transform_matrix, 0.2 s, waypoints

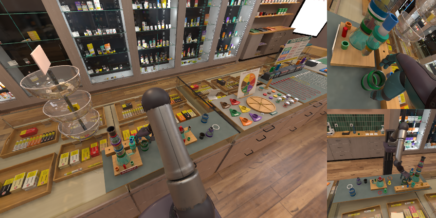R 561 28 82, 0 0 -100, 50 86 0, 72, tips 15 3 125, 24 90 126, 7 90 125, -10 40 66, -21 39 59. Base. Camera 20 119 866, 68 -31 -66, -41 -91 0
matrix: -0.865 0.502 -0.001 0.561 0.502 0.865 0.002 0.028 0.002 0.001 -1.000 0.082; gripper: 0.072; thumb: 0.015 0.003 0.125; index: 0.024 0.090 0.126; middle: 0.007 0.090 0.125; ring: -0.010 0.040 0.066; little: -0.021 0.039 0.059
base: 0.000 0.000 0.000

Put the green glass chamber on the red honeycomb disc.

matrix: -0.864 0.503 0.000 0.561 0.503 0.864 0.001 0.028 0.000 0.001 -1.000 0.055; gripper: 0.065; thumb: 0.015 0.006 0.125; index: 0.024 0.086 0.126; middle: 0.007 0.085 0.125; little: -0.022 0.039 0.059
